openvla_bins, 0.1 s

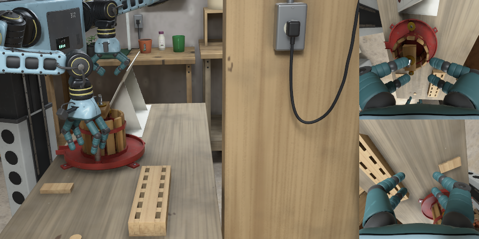R -248 68 1118, 3 94 33, -90 -12 42, 53, tips 18 -35 131, 19 34 131, -19 35 131, -19 -34 131. L -237 -146 1417, 3 95 32, 100 -4 3, 33, tips 19 24 109, 19 -24 109, -19 -24 110, -19 25 109. Base. Camera 596, -3 -94 -33

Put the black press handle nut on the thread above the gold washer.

128 128 128 128 128 128 121 128 128 128 128 128 128 128 128 128 128 128 128 136 115 135 128 125 127 75 128 128 128 128 128 128 128 128 128 128 128 128 128 128 128
